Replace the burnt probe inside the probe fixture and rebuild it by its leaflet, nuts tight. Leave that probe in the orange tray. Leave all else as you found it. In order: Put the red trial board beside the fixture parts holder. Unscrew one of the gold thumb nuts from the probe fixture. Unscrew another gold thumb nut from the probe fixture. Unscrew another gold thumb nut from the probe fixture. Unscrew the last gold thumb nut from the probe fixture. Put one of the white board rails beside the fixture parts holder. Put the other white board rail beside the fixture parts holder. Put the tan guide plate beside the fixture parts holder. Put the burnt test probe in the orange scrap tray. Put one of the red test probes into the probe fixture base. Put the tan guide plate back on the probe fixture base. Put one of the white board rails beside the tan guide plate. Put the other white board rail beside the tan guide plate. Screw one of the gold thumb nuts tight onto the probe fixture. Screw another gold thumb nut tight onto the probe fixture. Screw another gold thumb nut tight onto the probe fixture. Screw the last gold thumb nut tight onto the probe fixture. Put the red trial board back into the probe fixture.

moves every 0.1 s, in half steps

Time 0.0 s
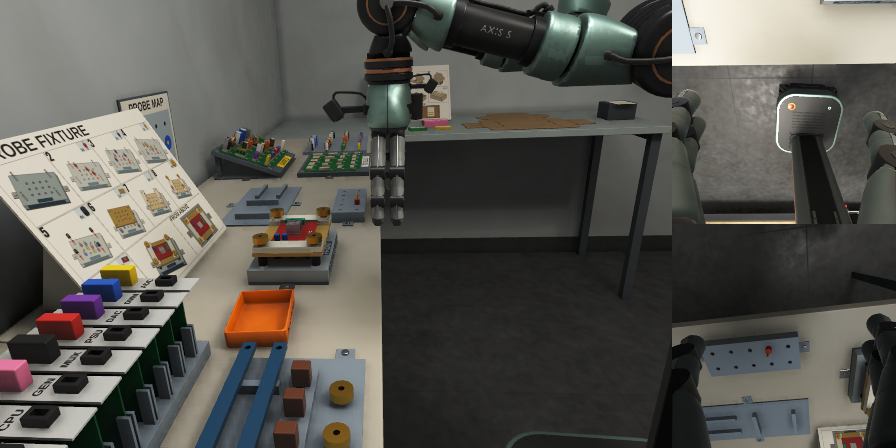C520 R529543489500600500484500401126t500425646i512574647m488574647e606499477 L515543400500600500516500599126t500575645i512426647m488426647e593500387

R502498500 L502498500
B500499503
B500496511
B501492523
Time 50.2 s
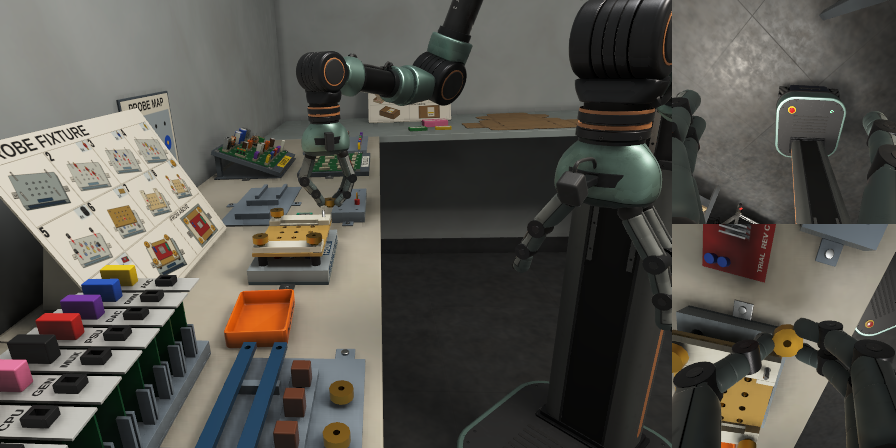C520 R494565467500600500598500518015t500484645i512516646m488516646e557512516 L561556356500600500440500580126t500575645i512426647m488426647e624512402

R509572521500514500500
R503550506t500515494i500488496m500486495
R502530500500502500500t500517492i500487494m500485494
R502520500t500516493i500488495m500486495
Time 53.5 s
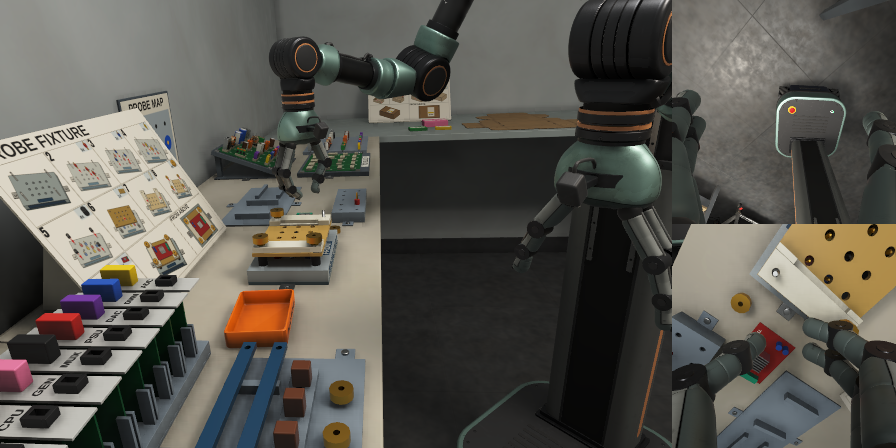C520 R482557464500600500420500440029t500476645i512523646m488523647e546509510 L561556356500600500440500580126t500575645i512426647m488426647e624512402

R485494490500614500500
R485494490500616500500
R485494490500618500500
R483492490500618502500
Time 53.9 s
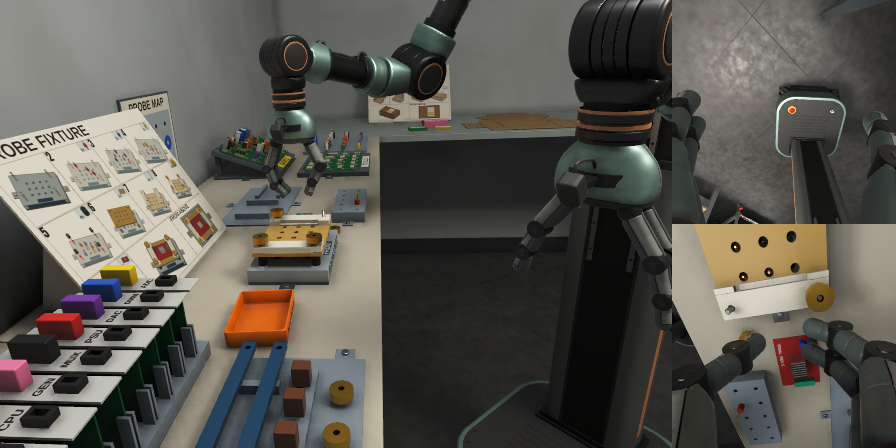C520 R478556461501600500405501531029t500476645i512523646m488523647e543508507 L561556356500600500440500580126t500575645i512426647m488426647e624512402

R483494490500618502500
R485494492500618500500
R485494492500616500500
R485496490500616500500
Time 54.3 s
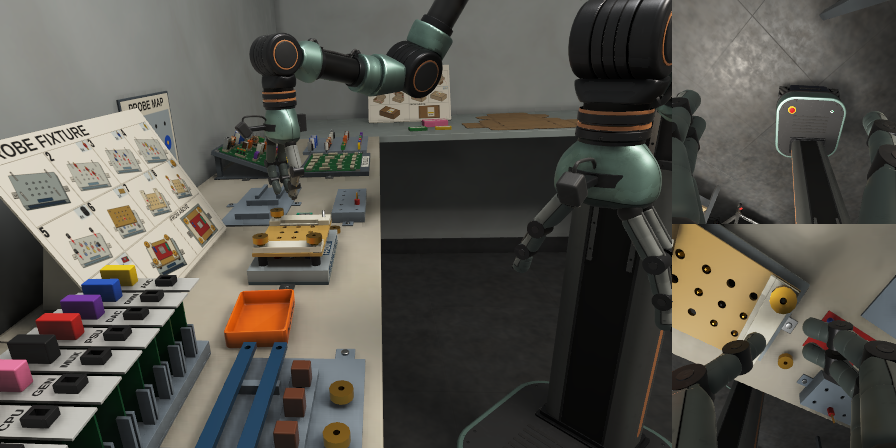C520 R474555460500600500452500588029t500476645i512523646m488523647e540507503 L561556356500600500440500580126t500575645i512426647m488426647e624512402

R485498490500618500500
R485500490500616500500
R485504492500614500500
R485516492500610500500
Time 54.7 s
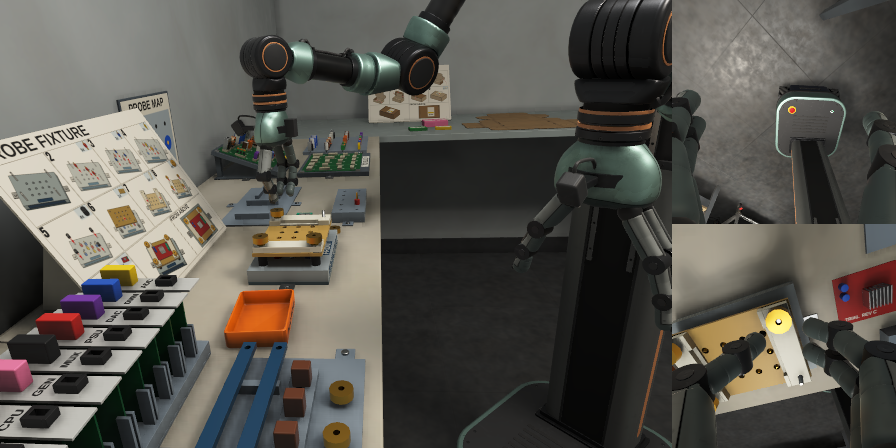C520 R470556457500600500544500590029t500476645i512523646m488523647e538505500 L561556356500600500440500580126t500575645i512426647m488426647e624512402

R487526492500594500500
R493532495500560500500
R500532498
R502522502500504502500
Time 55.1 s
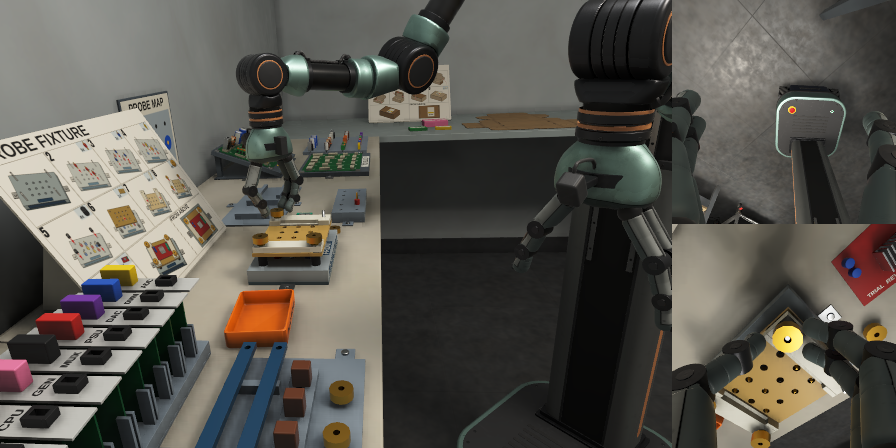C520 R468564456501600500573500569029t500476645i512523646m488523647e537504497 L561556355500600500440500580126t500575645i512426647m488426647e624512402

hold
hold
hold
Rt500505500i500494500m500495500
R504498501i500491500
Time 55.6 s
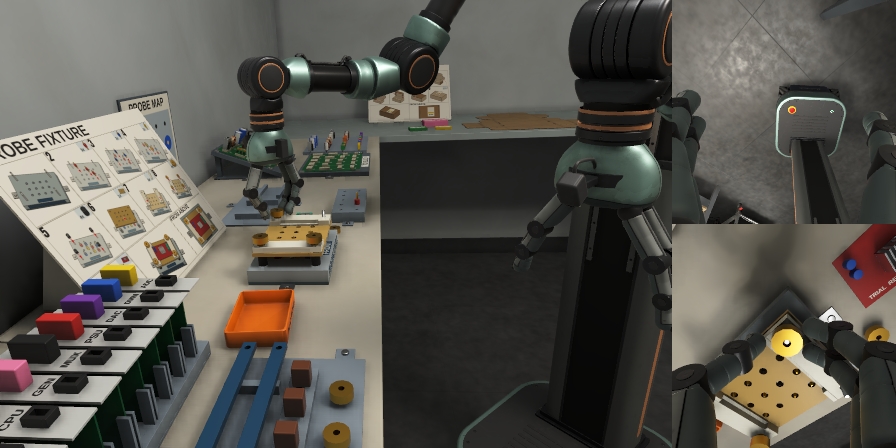C520 R468564457500600500573500569029t500476645i512523646m488523647e537505497 L561556356500600500440500580126t500575645i512426647m488426647e624512402

R504498501500498500500i500496500m500495500
Rt500505500i500496500m500495500
Rt500504499m500497499
R502498500500498500500t500512495i500491497m500491497
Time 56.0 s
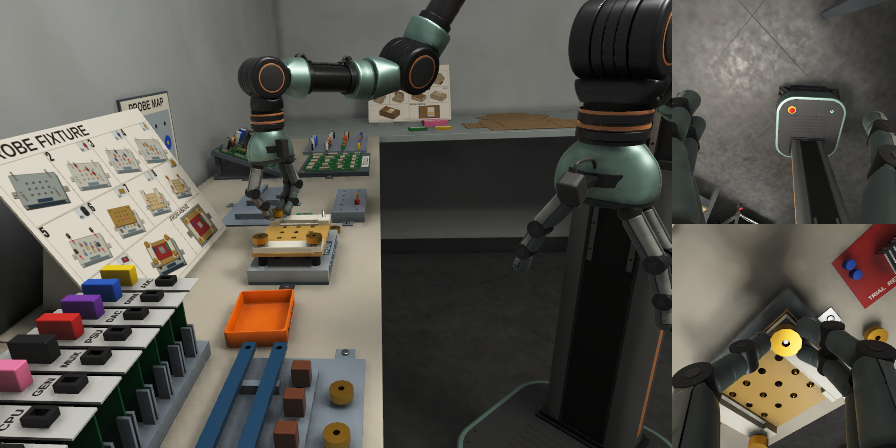C520 R468564457500600500572500569019t500481646i512517647m488517647e537505497 L561556356500600500440500580126t500575645i512426647m488426647e624512402

R502498500500490500500t500520491i500484494m500486494
R502498500500476500500t500522489i500482492m500484493
R504496499500440500500t500522489i500481492m500483493
R504496501500406500500t500522489
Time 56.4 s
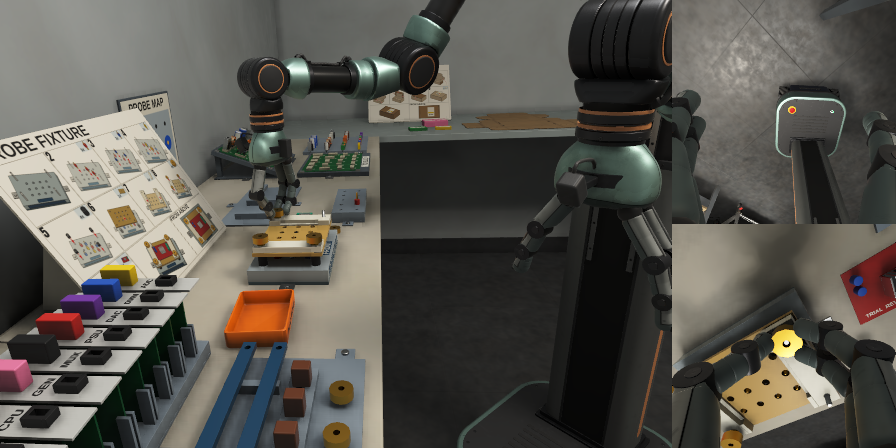C520 R468564456500600500556500583014t500484644i512515646m488515645e537505497 L561556355500600500440500580126t500575645i512426647m488426647e624512402

R504496501500388500500
R504496501500384502500t500523489i500481492m500483493
R504496501500382502500
R504496501500384500500
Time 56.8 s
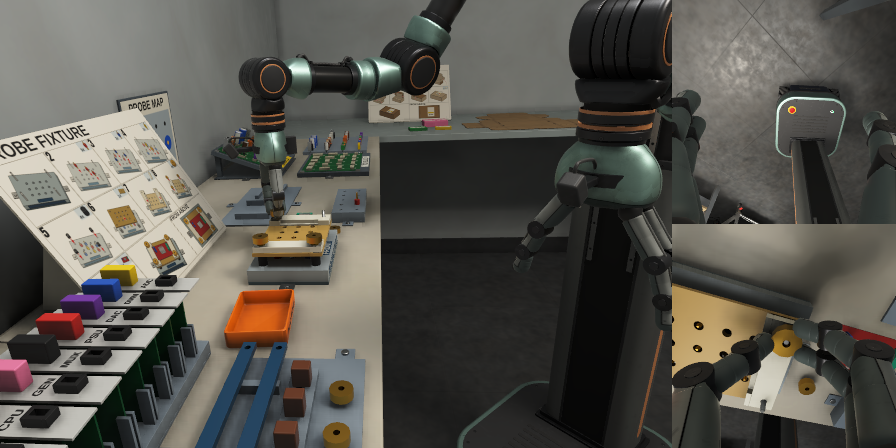C520 R469564456500600500465500594014t500484644i512515646m488515645e538505497 L561556355500600500440500580126t500575645i512426647m488426647e624512402

R504496501500384500500
R504496501500386500500
R502496504500382500500
R502496504500384500500
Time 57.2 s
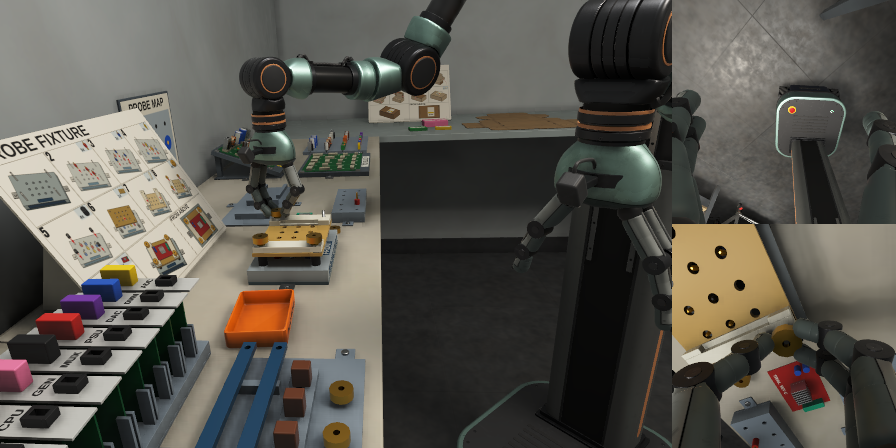C520 R469564457500600500407500536014t500484644i512515646m488515645e538505497 L561556356500600500440500580126t500575645i512426647m488426647e624512402

R502496504500386500500
R502496502500386500500
R502496502500386500500
R500496502500386500500
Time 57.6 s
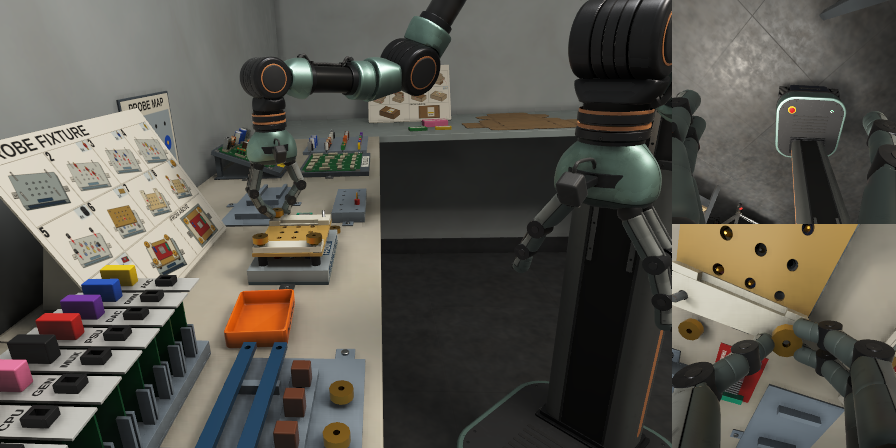C520 R469564457500600500407500464014t500484644i512515646m488515645e538505498 L561556356500600500440500580126t500575645i512426647m488426647e624512402

R500496502500384500500
R500496502500384500500
R500496502500386500500
R500496500500384500500
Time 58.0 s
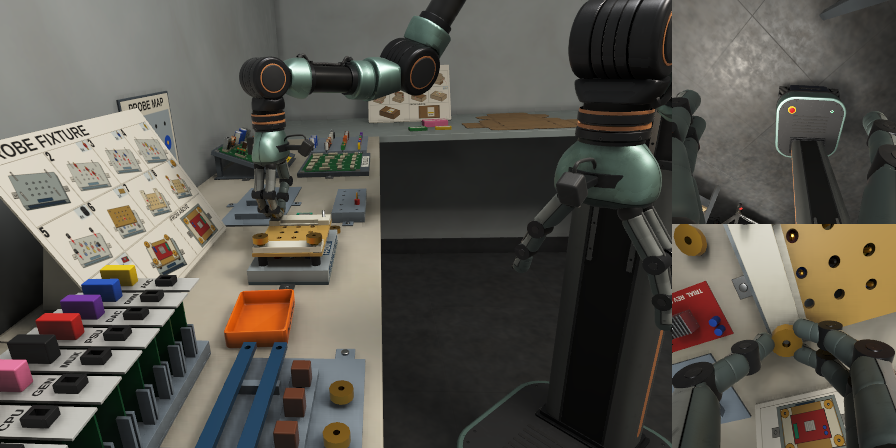C520 R469564457500600500476500403014t500484644i512515646m488515645e538505498 L561556356500600500440500580126t500575645i512426647m488426647e624512402

R500496500500384500500
R500496500500386500500
R500496500500384500500
R502496500500382500500
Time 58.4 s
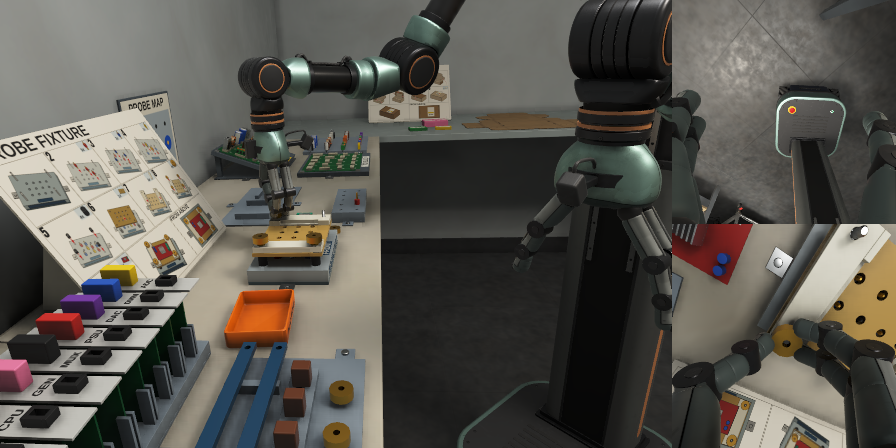C520 R468564457500600500557500418014t500484644i512515646m488515645e537505498 L561556356500600500440500580126t500575645i512426647m488426647e624512402

R502496500500386500500
R502496500500386500500
R502496500500386500500
R502496500500384500500
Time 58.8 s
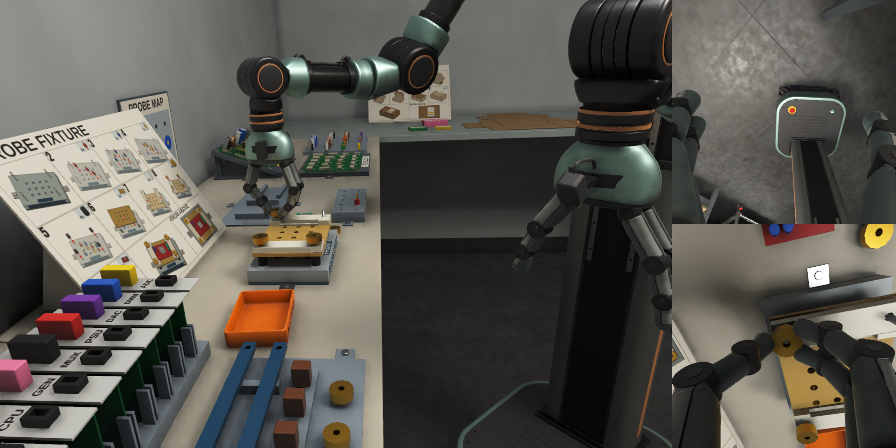C520 R468564457501600500599499488014t500484644i512515646m488515645e537505497 L561556355500600500440500580126t500575645i512426647m488426647e624512402

R504496499500384502500
R504496499500418502500
R504496499500462500500
hold
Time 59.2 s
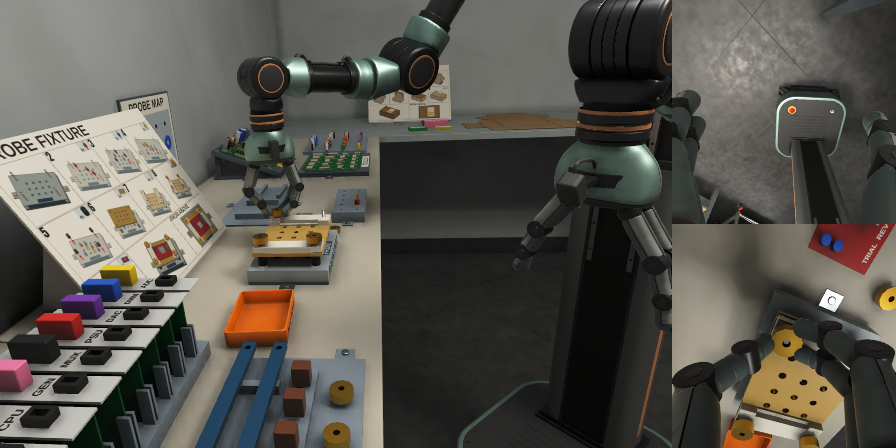C520 R468564457500600500594500534014t500484644i512515646m488515645e537505497 L561556355500600500440500580126t500575645i512426647m488426647e624512402

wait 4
R504496501
hold
hold
Rt500516493i500487495m500489496
Rt500504499i500497499m500497499
Rt500499500i500501500m500501500
R504496501500502500500t500498500i500502500m500502500
R504496499500510500500t500498500i500503500m500503500
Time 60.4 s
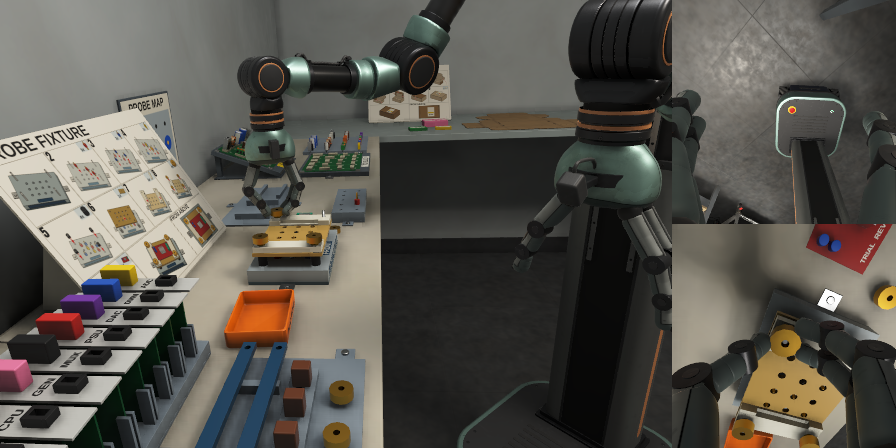C520 R468564457500600500595500533019t500481645i512517646m488517646e537505497 L561556356500600500440500580126t500575645i512426647m488426647e624512402

R504498499500524500500
R502498500500560500500t500500499
R502498502500596500500
R502496504500610502500
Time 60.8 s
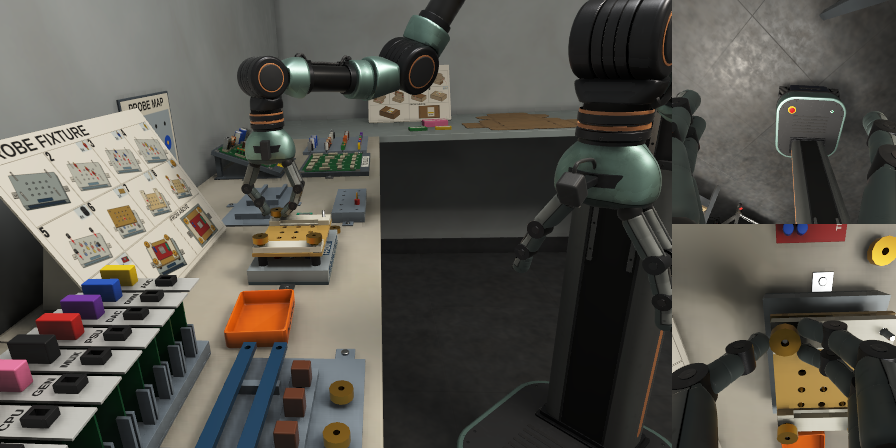C520 R468564457500600500598500482022t500480644i512519646m488518646e537505497 L561556356500600500440500580126t500575645i512426647m488426647e624512402

R502496504500616502500
R502498502500616500500
R504498499500614500500
R504496499500616500500
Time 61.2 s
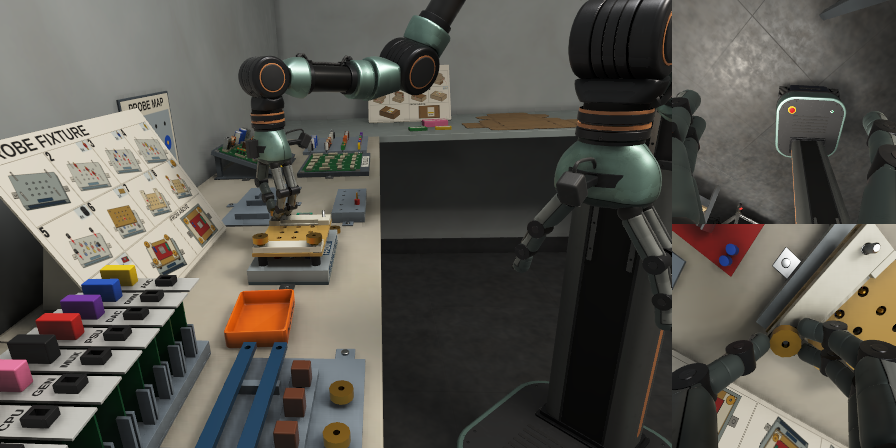C520 R469564457500600500552500414022t500480644i512519646m488519646e537505498 L561556356500600500440500580126t500575645i512426647m488426647e624512402

R504496501500616500500
R504498501500616500500
R504498501500614500500
R504498499500616500500m500501500
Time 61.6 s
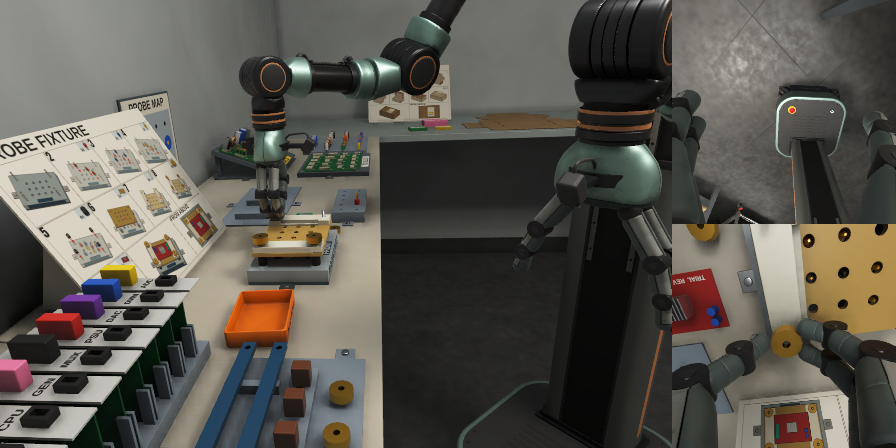C520 R469564457500600500470500405022t500480644i512519646m488519646e538505498 L561556356500600500440500580126t500575645i512426647m488426647e624512402

R504498499500616500500
R504498499500616500500
R502496500500614500500
R502496500500616500500
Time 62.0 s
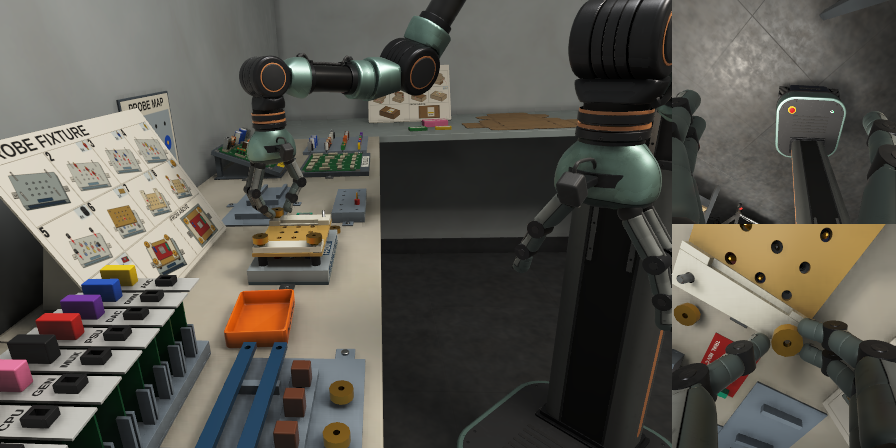C520 R469564457501600500409500459022t500480644i512519646m488520646e538505498 L561556356500600500440500580126t500575645i512426647m488426647e624512402

R502498500500616500500i500501500
R504498498500616502500
R504498498500618502500t500499501
R502498498500614500500t500498501i500501500m500501500
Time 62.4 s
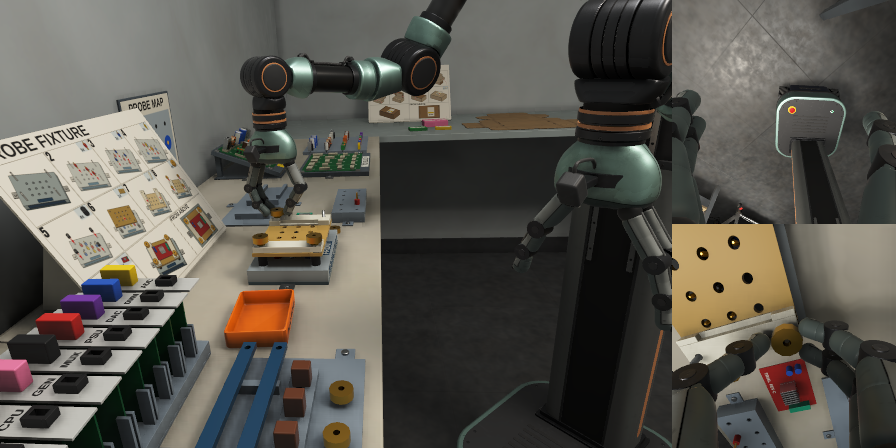C520 R469564457500600500405500532023t500480644i512520646m488520646e538505498 L561556356500600500440500580126t500575645i512426647m488426647e624512402

R502498500500614500500
R502496500500614500500
R502496500500614500500i500501500
R500496500500616500500t500499500
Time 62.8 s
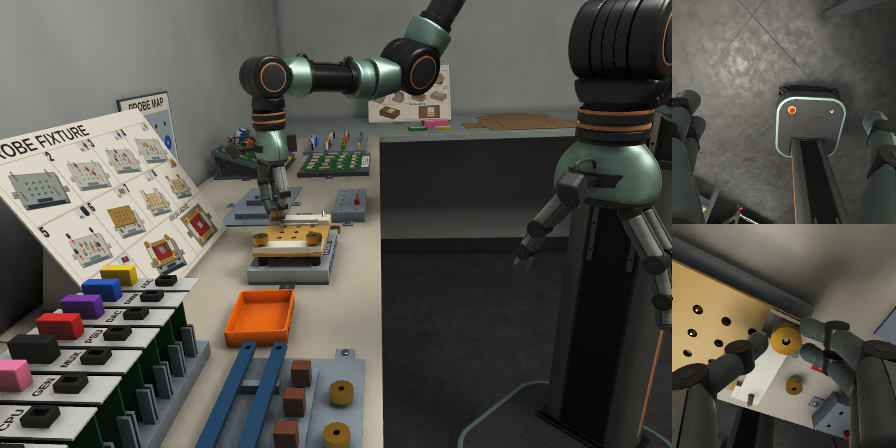C520 R469564457500600500471500596025t500478645i512521646m488521646e538505497 L561556356500600500440500580126t500575645i512426647m488426647e624512402

R500498500500616500500
R500498500500614500500
R500498500500616500500
R500498502500614500500
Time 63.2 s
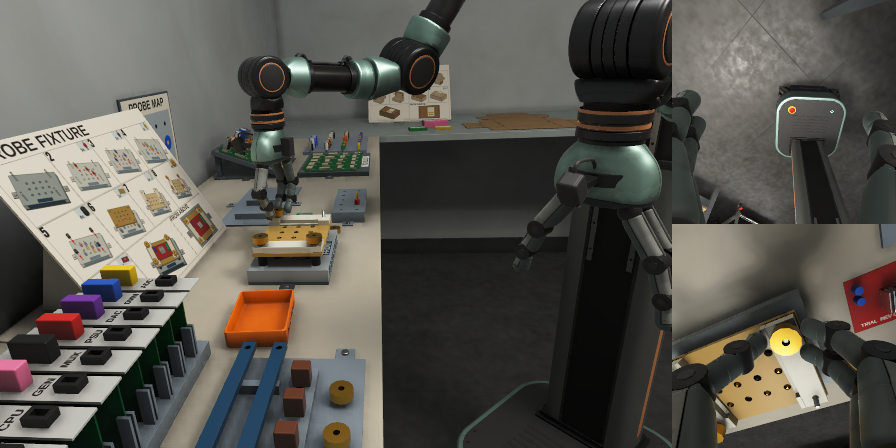C520 R469564456500600500543500590026t500478645i512521646m488521646e537505497 L561556356500600500440500580126t500575645i512426647m488426647e624512402

R502498502500582500500
R504498501500536500500
hold
hold
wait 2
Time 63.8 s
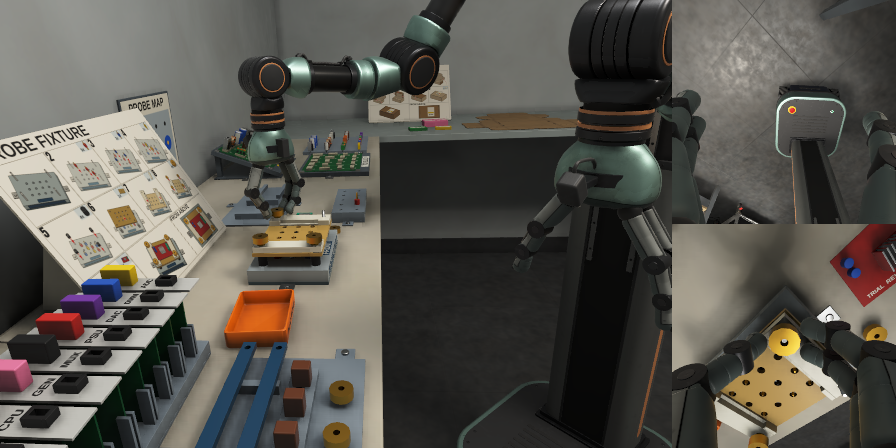C520 R469564457500600500573500569026t500478645i512521646m488521646e537505497 L561556356500600500440500580126t500575645i512426647m488426647e624512402

hold
R500498500
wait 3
Rt500504500i500496500m500496500
hold
